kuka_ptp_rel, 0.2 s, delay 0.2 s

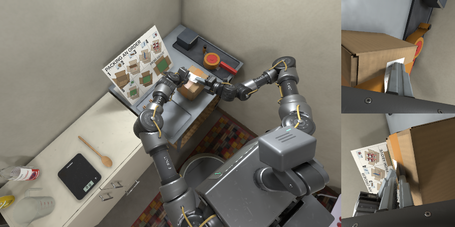R joints 67 56 -105 131 34 -62 -28, 567 -237 149, 92 18 -35, -35 -6 -94, 7. L joints 94 -9 -118 58 -13 19 8, 632 -216 141, 14 -76 -63, 12 -62 78, 0. Torso joints 781. Base. Camera 219 216 1036, 30 -20 -93, -62 -79 -2

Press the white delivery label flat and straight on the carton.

R: PTP_REL {A1 3.99, A2 3.17, A3 -2.51, A4 2.19, A5 -6.06, A6 -0.30, A7 5.85}
R: GRIP(8.3)
L: PTP_REL {A1 0.01, A2 -0.12, A3 0.01, A4 -0.31, A5 -0.03, A6 0.23, A7 0.02}
